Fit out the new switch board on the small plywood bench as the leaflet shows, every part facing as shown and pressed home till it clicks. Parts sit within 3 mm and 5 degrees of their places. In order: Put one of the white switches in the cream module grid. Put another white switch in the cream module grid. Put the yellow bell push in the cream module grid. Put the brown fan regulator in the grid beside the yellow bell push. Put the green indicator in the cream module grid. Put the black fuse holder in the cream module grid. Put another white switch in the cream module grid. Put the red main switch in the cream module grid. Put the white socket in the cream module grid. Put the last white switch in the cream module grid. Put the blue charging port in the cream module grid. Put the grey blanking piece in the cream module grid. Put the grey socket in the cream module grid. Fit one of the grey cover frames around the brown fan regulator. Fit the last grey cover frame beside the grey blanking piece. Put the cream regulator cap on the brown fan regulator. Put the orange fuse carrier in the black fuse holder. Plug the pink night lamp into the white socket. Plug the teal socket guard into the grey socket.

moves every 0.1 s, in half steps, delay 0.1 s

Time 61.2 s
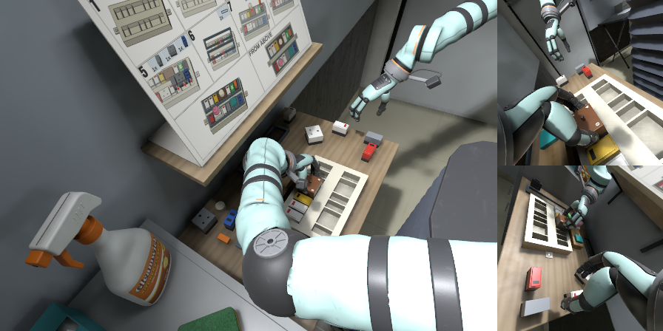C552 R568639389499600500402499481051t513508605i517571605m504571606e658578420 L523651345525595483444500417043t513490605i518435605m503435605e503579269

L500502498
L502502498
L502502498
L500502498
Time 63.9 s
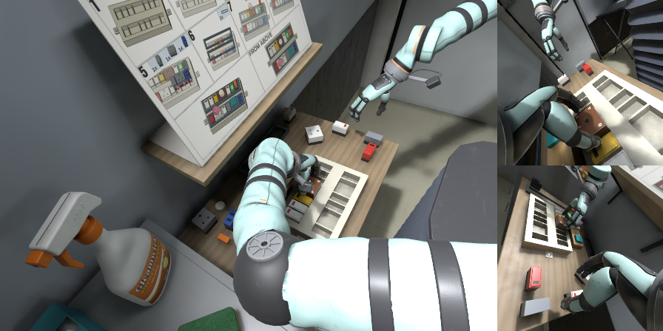C552 R568639389499600500402499481051t513508605i517571605m504571606e658578420 L523650345513599491444500417055t513496605i518429605m503429605e501574265

L505496495512500514500t500498500
hold
hold
hold
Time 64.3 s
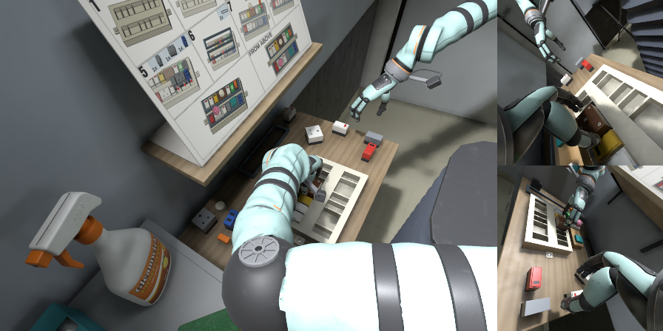C552 R568639389499600500402499481051t513508605i517571605m504571606e658578420 L523649344500600500444500417053t513494605i518428605m503428605e499570263

Lt499498500i500502500m500503500
Lt499492500i500508500m500508500
L500498498t500489500i500511500m500512500
L500500498t500489500i500512500m500512500
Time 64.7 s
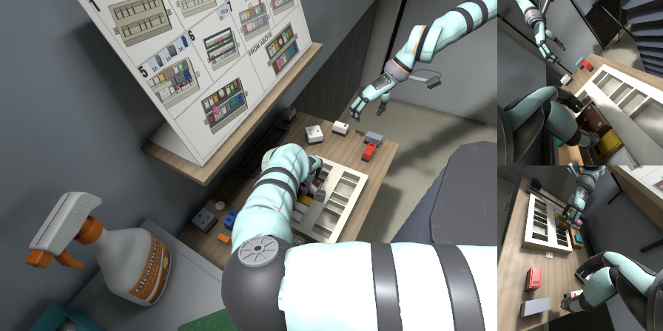C552 R568639389499600500402499481051t513508605i517571605m504571606e658578420 L523650344500600500444500417047t513491605i518431606m503431605e499570263

Lt500491500i500506500m500505500
L500500498t500497500i500505500m500504500
Lt500500499i500502500m500501500
L502500498t501494498i500505499m500502499
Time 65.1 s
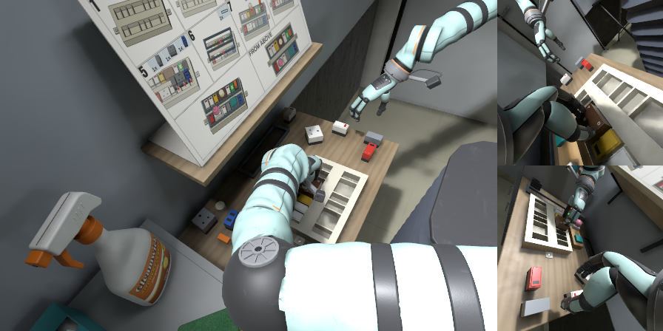C552 R568639389499600500402499481051t513508605i517571605m504571606e658578420 L523650344500600500444500417027t513482605i518442606m503442605e499571263

L502502498t500492498i500506498m500503499
L500506498t500492499
L500510498t500494499i500504499m500503500
L501512496t501495499i500503500
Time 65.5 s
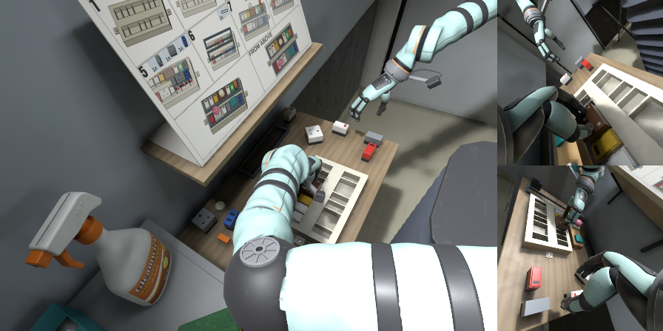C552 R568639389499600500402499481051t513508605i517571605m504571606e658578420 L523651344500600500444500417017t513476603i518447604m503444604e500571263

L501512496500500502500t501494499m500502500
L500510498t501494499i500502500
L503514496t500497500i500501500
L501516496t500500501i500498500m500499500
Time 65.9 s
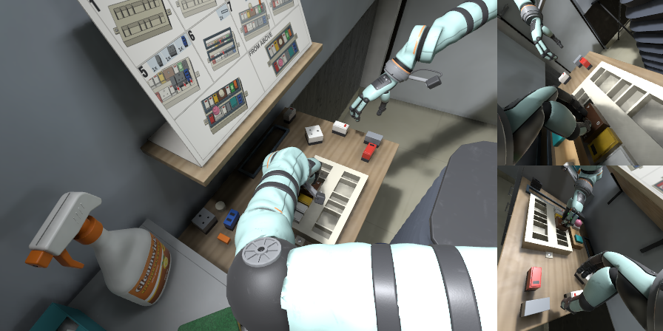C552 R568639389499600500402499481051t513508605i517571605m504571606e658578420 L523653344500600500444500417009t514470602i518450604m503447604e500572264

L500520498t499502501i500497501m500498501
L500524498t499504501i500496501
L500518498t499505501
L501520496i500495501m500497501
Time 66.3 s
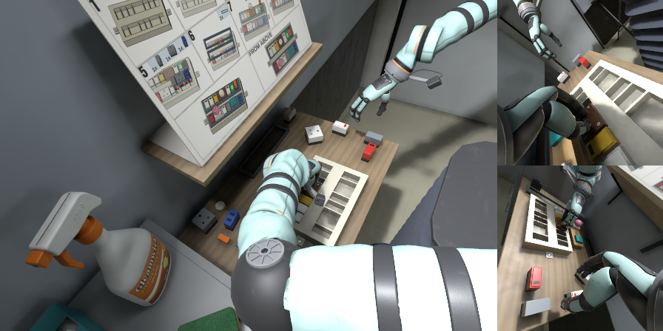C552 R568639389499600500402499481051t513508605i517571605m504571606e657578420 L523654344500600500444500417009t513470603i518451604m503447604e500574264

L501518496t499505502i500494502
L499514496
L501510496t499506502
L501504496
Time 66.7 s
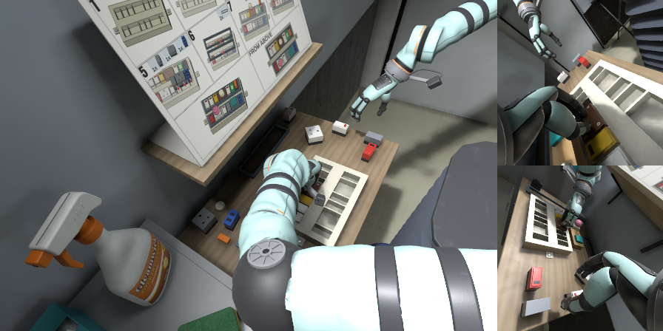C552 R568639389499600500402499481051t513508605i517571605m504571606e657578420 L523654344499600500444500417009t513470602i517450603m503447604e500574264

L501500496
L501496496
L500492498500500500500i500495501
L500490498
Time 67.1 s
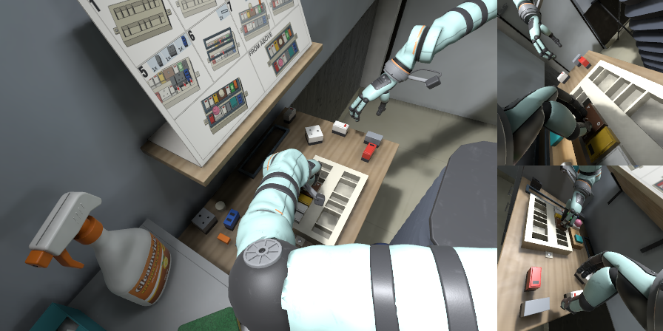C552 R568639389499600500402499481051t513508605i517571605m504571606e658578420 L523654344500600500444500417015t513474604i517448605m503445605e500573263

Lt500503500i500498500
hold
Li500499500
hold
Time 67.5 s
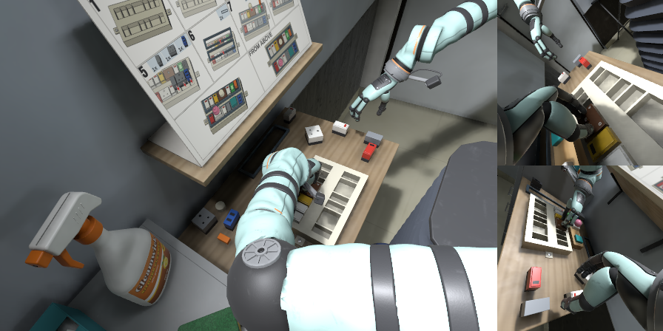C552 R568639389499600500402499481051t513508605i517571605m504571606e658578420 L523653344500600500444500417021t512478604i517444605m503444605e500573263

hold
L500482498t500504500i500495500m500495500
L498464498500496500500
L493458493500484500500
L484462489500468500500
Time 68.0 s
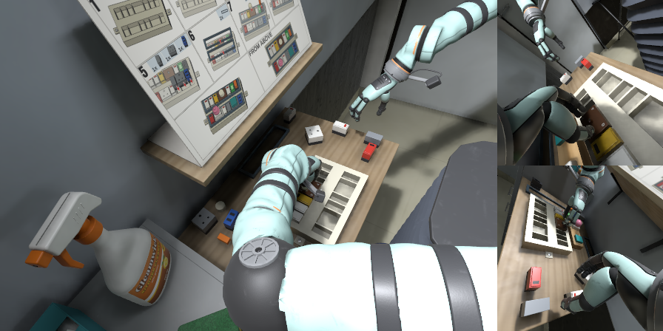C552 R568639389499600500402499481051t513508605i517571605m504571606e658577420 L523649344500600500445500416028t512481604i518440605m503441605e499570263

L474476487500452500500
L466490484500442500500
L467496482500438498500
L465498482500436498500
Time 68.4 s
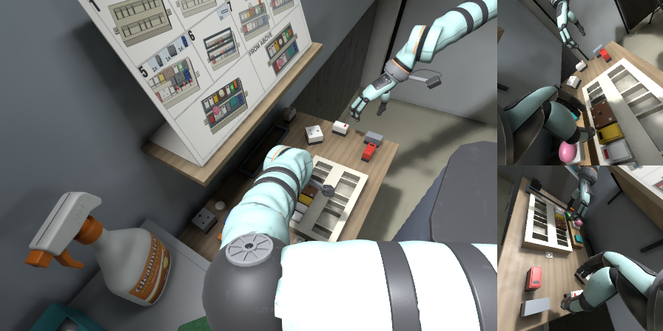C552 R568639389499600500402499481051t513508605i517571605m504571606e658577420 L517644341500600499475499403030t512482604i518439605m503439605e497561259

L463498481502434500500
L462498483502434502500
L462498483500434502500
L462498483500436502500
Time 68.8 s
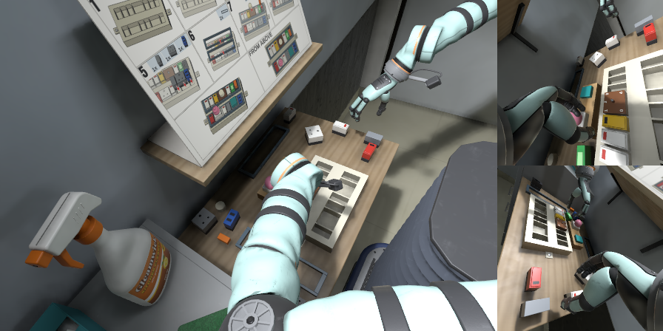C552 R568639389499600500402499481051t513508605i517571605m504571606e658578420 L509644338501600500524500403030t512482604i517439605m503439605e499571249

L464498484500436502500
L465498482500434500500
L465500482500434500500
L467500482500436502500e505520519
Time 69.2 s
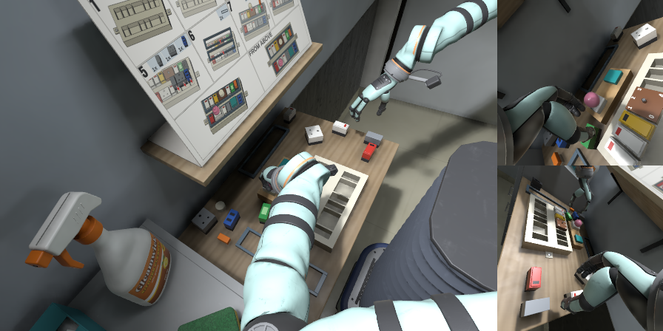C552 R568639389499600500402499481051t513508605i517571605m504571606e658578420 L501644334501600500567500426030t512482604i517439605m503439605e501578247

L468508484498442502500
L474516487498452502500
L483528491498468500500
L493538493500484500500
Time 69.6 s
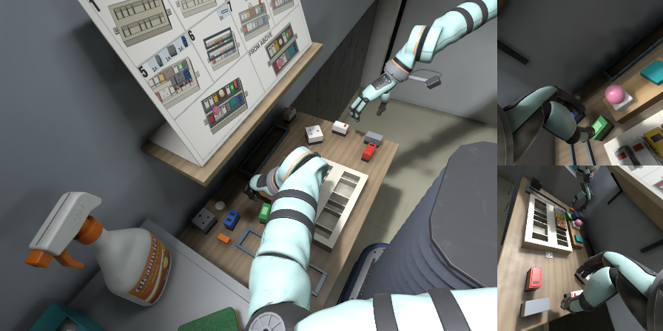C552 R568639389499600500402499481051t513508605i517571605m504571606e658578420 L493646331500600500592500461030t512482604i518439605m503439605e502583250

L499532496500494502500
L500516498
L502506498
hold
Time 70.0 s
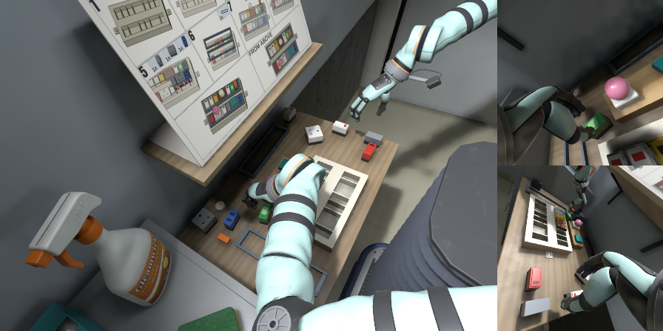C552 R568639389499600500402499481051t513508605i517571605m504571606e658578420 L492653331500600500595500468030t512482604i518439605m503439605e504587252

hold
hold
hold
L500506498
L500514498
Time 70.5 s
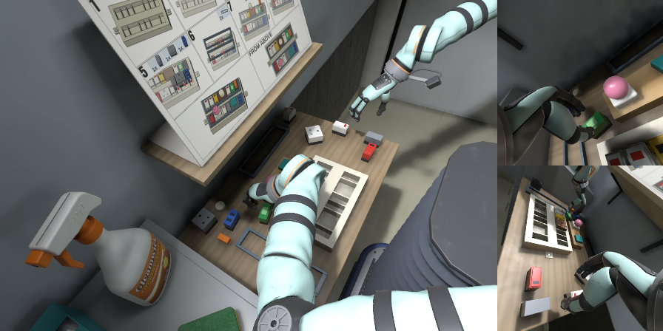C552 R568639389499600500402499481051t513508605i517571605m504571606e658578420 L492653331500600500595500468030t512482604i518439605m503439605e504587252

L502520498
L502520498
L500516498
L500510498500500498500
